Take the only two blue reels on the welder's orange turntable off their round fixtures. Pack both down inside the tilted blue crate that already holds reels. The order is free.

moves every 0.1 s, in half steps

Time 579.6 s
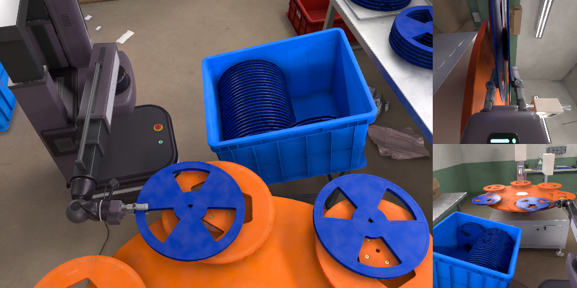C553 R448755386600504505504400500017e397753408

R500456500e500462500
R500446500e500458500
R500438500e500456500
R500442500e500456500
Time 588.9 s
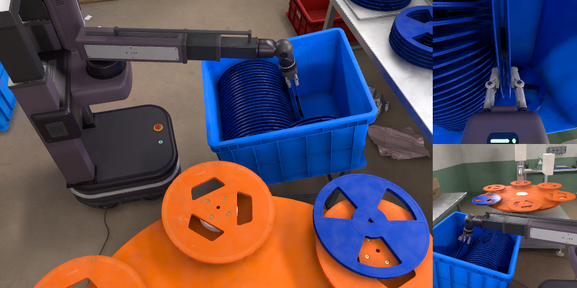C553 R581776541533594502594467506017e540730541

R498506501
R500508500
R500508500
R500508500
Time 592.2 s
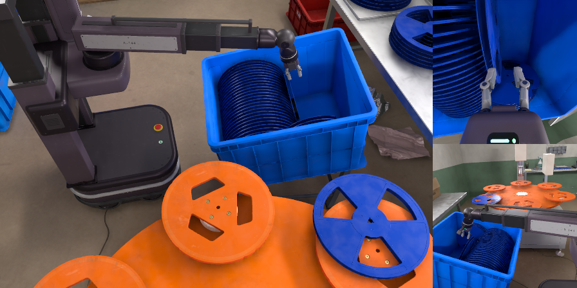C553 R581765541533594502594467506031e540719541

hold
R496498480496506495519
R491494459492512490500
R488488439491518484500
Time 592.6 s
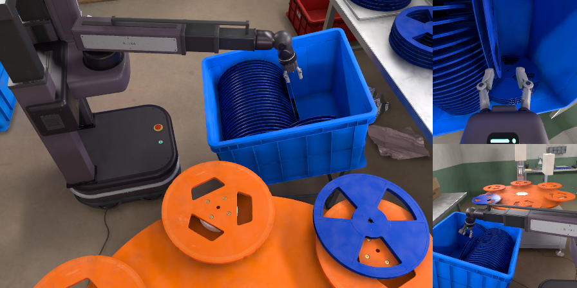C553 R580764535538592497592462502045e538719539

R492482425489522478500
R498480417486522477500
R504478415486524477500
R508474415486524477500
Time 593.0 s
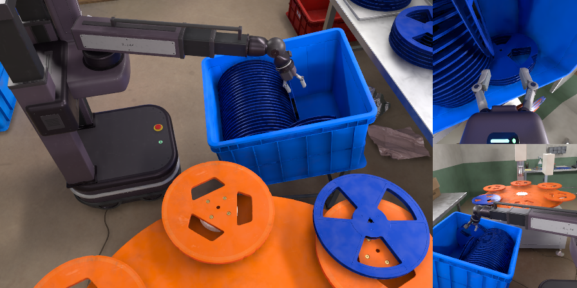C553 R580760517551584480584446491050e531719531

R507472413486524477500
R507472411486524477500
R506470410486524475500
R504468410486522475500
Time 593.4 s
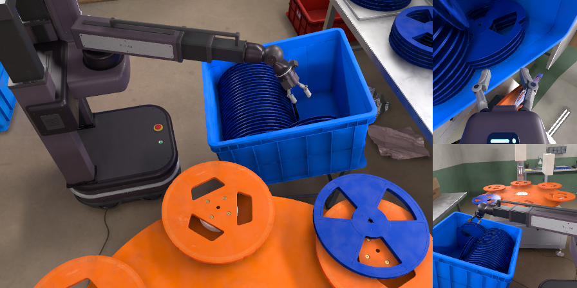C553 R581753497560571463571431483050e528719521

R503464406486522475500
R504462404486524475500
R504462404486524477500
R502462403486522477500
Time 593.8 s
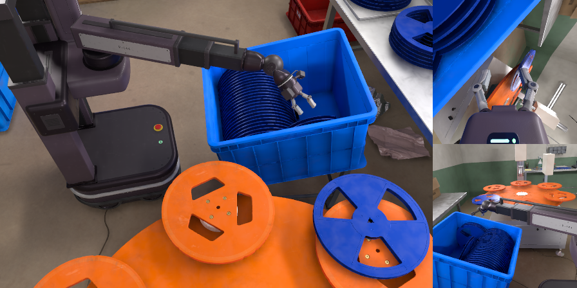C553 R582746476563555446554418480050e527719511

R502460403486522477500
R502460403488520477500
R502460403488520477500
R500460403488520477500
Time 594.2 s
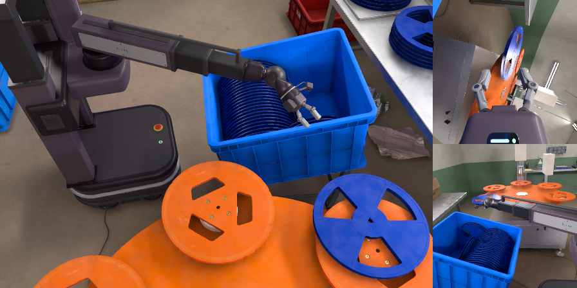C553 R582738455562539432536409481050e528719498

R500462403488520477500
R500462403488518477500
R499462406489516478500
R498466410491514480500
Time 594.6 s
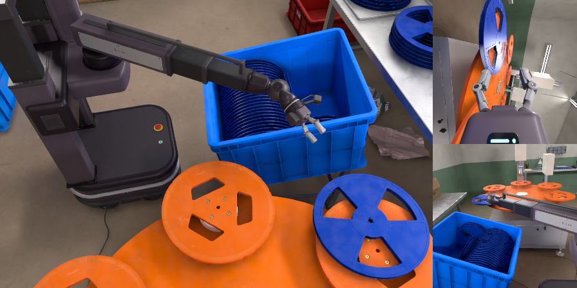C553 R581730434558523422518403485050e530719484

R497470421492514482500
R497476440493510485500
R498482456494506489500
R499490477496504495500
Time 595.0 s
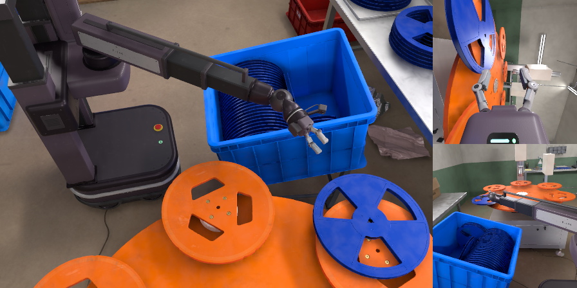C553 R581726422555514417507401488050e532719474

hold
hold
hold
hold
R500506500e500506500
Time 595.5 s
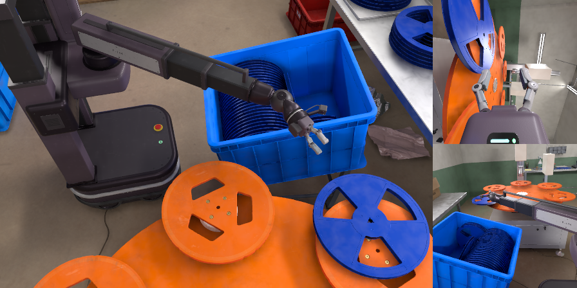C553 R581726422554514417507401489050e532719473

R500520500e500520500
R500536500e500534500
R500548500e500542500
R500556500e501544497
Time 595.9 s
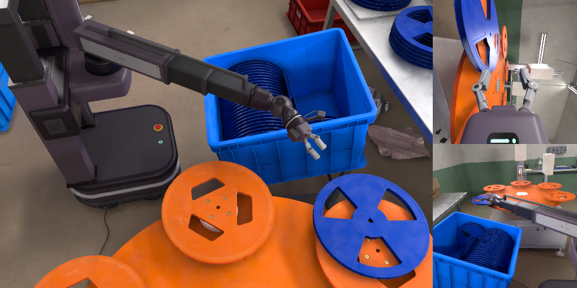C553 R580734422554514417508401488050e532725473

R500558500e501544497
R500550500e502542499
R500548500e500542500
R500548500e500542500
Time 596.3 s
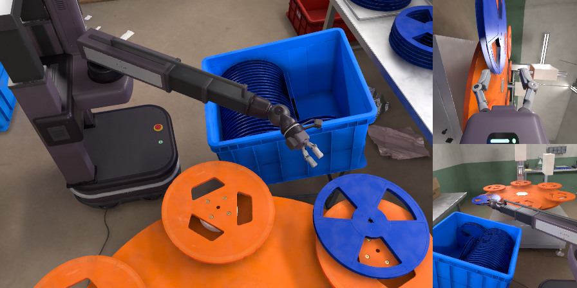C553 R580744422554515417508401487050e532736473

R502550499e502542499
R500550500e500544500
R500548500e500544500
R500542500e500542500
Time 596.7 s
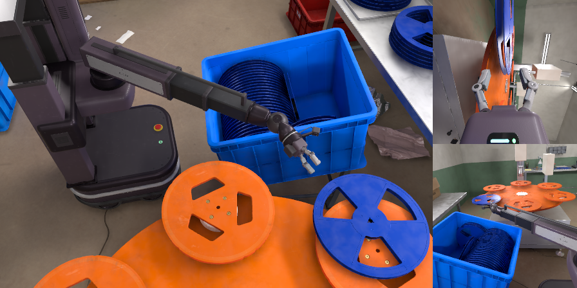C553 R581754421554515417508401487050e532746473

R500530500e500536500
R500514500
hold
hold
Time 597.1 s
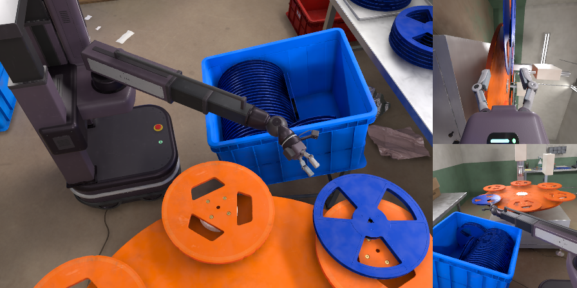C553 R581757421554514417507401488050e532750473

hold
hold
R517500486
R532500470
R544500456500502500500
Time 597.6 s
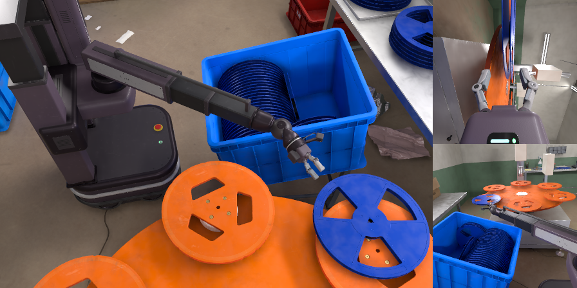C553 R585757417554514417507401488050e536750470

R548500453
R546500453
R541500459
R532500469500502500500
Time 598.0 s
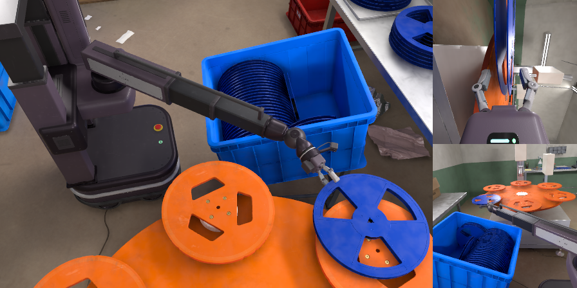C553 R595757407553514416507401488050e546750461

R522500478
R511498490
hold
R500500500
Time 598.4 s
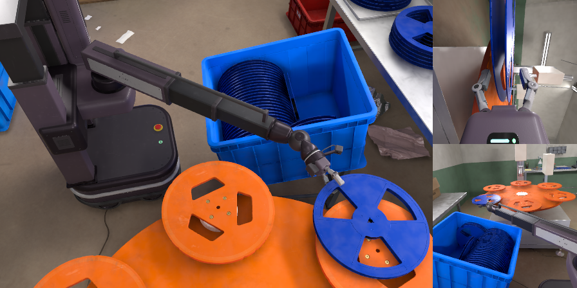C553 R597757405553514416507401488050e549750458

R500500500500500500460
R500500500500500500460
R500500500500500500460
R500500500500500500460
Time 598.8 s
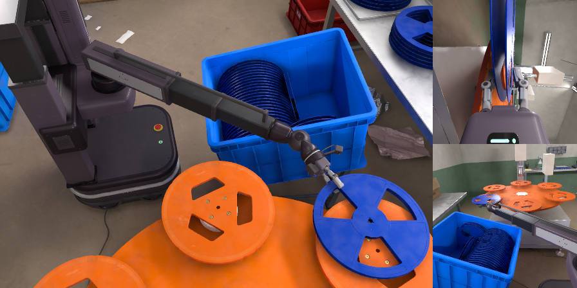C553 R597757405553514416507401488022e549750458

hold
hold
hold
hold
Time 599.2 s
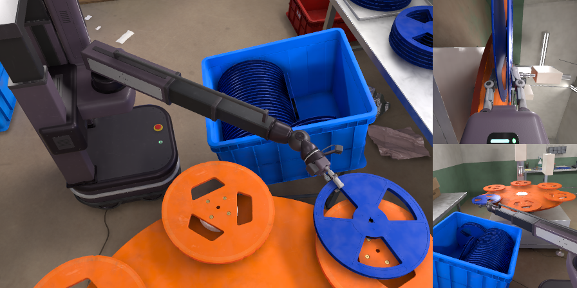C553 R597756405553512416506401490019e549750458

hold
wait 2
R500504500
R500496500e500490500
R500484500e500480500
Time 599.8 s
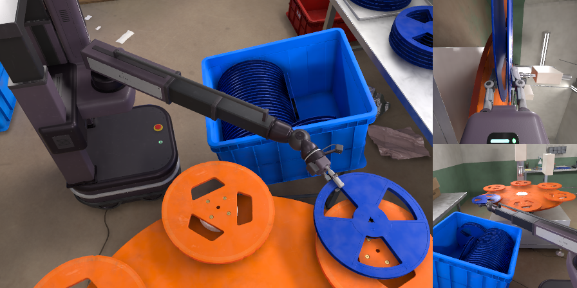C553 R597755405553513416507401489019e549749458

R500472500e500468500
R500460500e500460500
R500452500e498456501
R500446500e498456501
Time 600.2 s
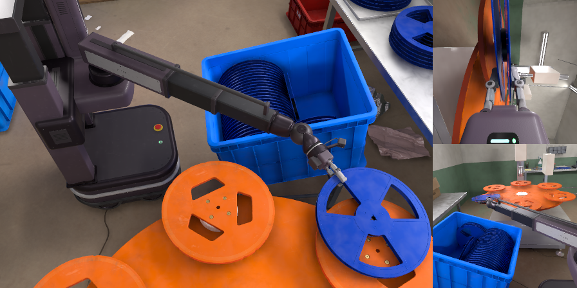C553 R597746405553512416506401489017e549741458

R499446503e498456501
R501448502e498456501
R500446500e500458500
R500444500e500456500
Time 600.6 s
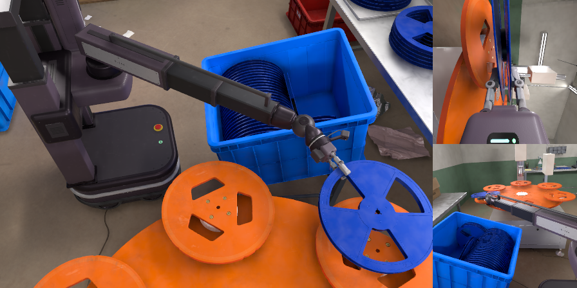C553 R597736405553513416507401489017e549731458

R500446500500500500500e498456501
R500444500e498456501
R500446500e498456501
R498446501e498456501
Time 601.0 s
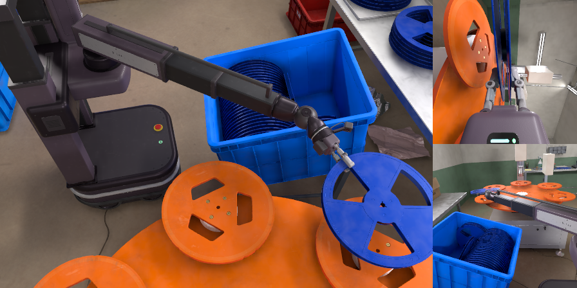C553 R597726405553512416506401489017e549721458

R500448500e498456501
R500448500e500456500
R500446500e500456500
R500448500e498456501
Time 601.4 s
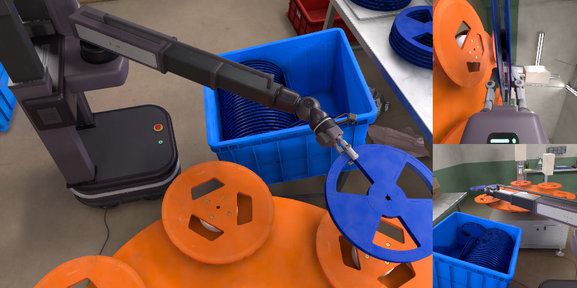C553 R597716405553513416507401489017e549711458

R500454500e500456500
R500464500e500462500
R498478501e498480501
Re498494501
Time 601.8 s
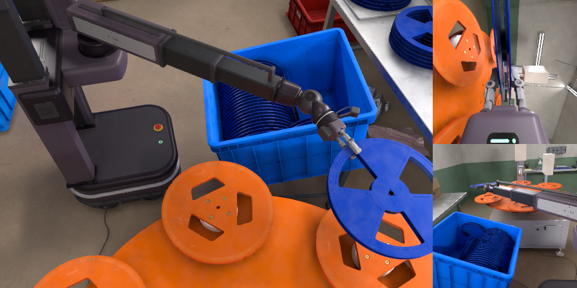C553 R597710405552514416507401488017e549703458

hold
hold
hold
R494498525498496501500
R487502551497492505500
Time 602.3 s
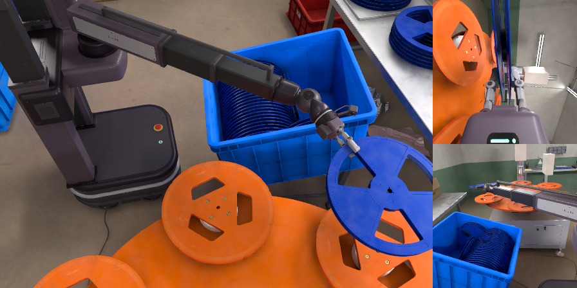C553 R596711409554515417509401488017e548703460

R479506578499490509500
R474512593499488511500
R472512600499486511500
R472510602499484511500
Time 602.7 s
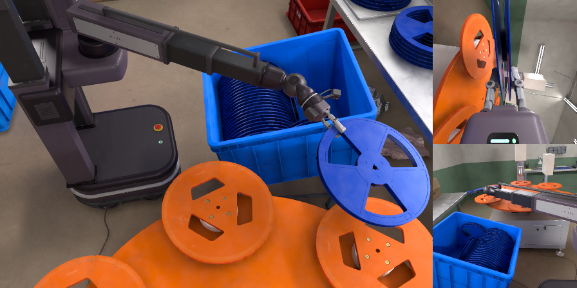C553 R591714429561521423519402489017e540704475

R474508601499486511500
R474508601499486511500
R472506600497486509500
R467502599496486508500
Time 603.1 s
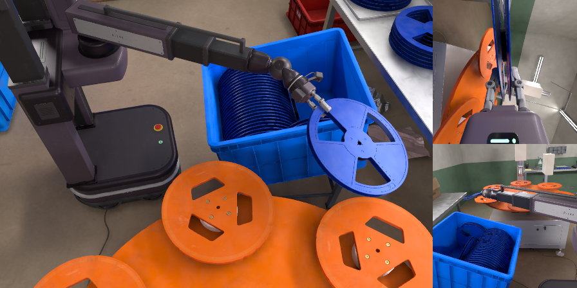C553 R584716452567526430528404492017e530704492

R465500600496484506500
R463498598494484506500
R462496597493486504500
R462496597495486504500
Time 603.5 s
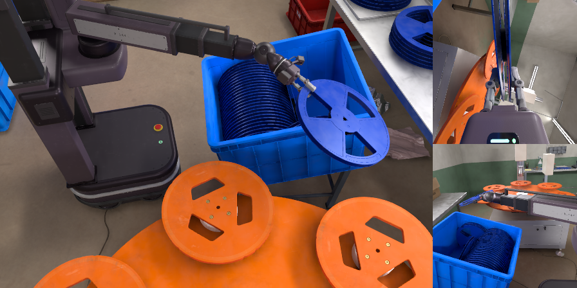C553 R576717474573527437534406499017e518704509

R463496598494486502500
R463496600494486502500
R465498600496484501500
R469500599499484503500
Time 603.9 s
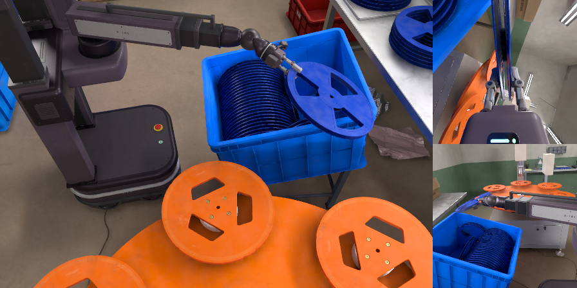C553 R568717496579528445536407505017e507704525

R474504601501484504500
R481508601504484505500
R487512603506482506500
R496516602509482510500
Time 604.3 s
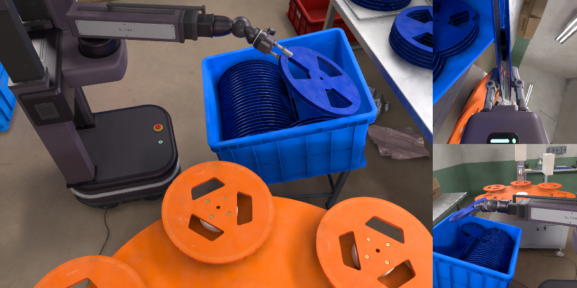C553 R564720519584534457540409506017e499704540

R504522602513482513500
R510528600513482515500
R520536592513484519500
R529542583514486525500
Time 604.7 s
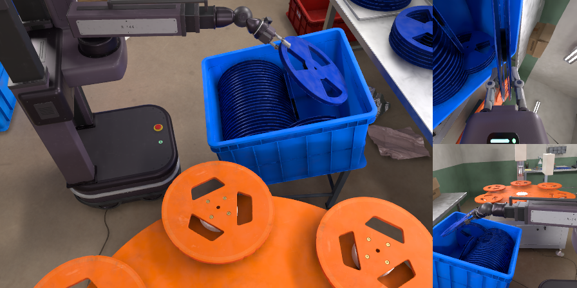C553 R567728540581551472553415502017e501703551

R538544565511488528500
R543544547510488530500
R545544529509490533500
R544540517506492532500
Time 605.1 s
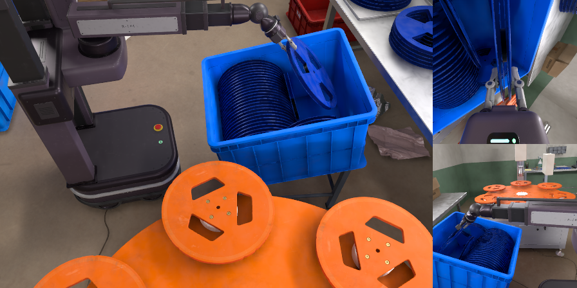C553 R576738549568572483573432502017e516703556

R544536507506492532500
R542534499506492532500
R539530491507492534500
R537528486507492534500
